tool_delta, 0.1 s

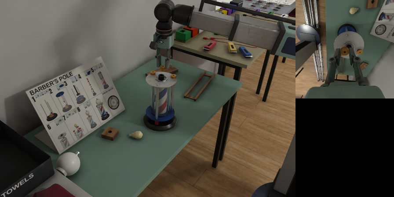R 67 559 1083, 1 100 1, -90 0 43, 25. Base. Camera 893, 0 56 83, 100 0 0

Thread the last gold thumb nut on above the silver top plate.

R526511534499500492488 B500500500
